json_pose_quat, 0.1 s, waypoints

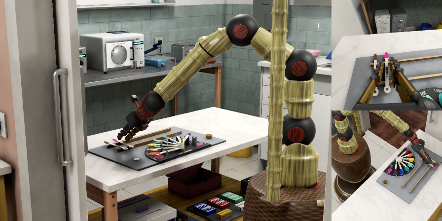R 663 305 60, 76 0 -64, 0 -100 0, 21. Camera -992 1401 648, 76 -61 -24, -63 -78 -1
{"arm": {"position": [0.663, 0.305, 0.060], "rotation": [0.000, -0.907, -0.001, -0.422], "gripper": 0.021}}

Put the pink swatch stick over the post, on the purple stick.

{"arm": {"position": [0.663, 0.306, 0.051], "rotation": [0.001, -0.906, -0.004, -0.424]}}
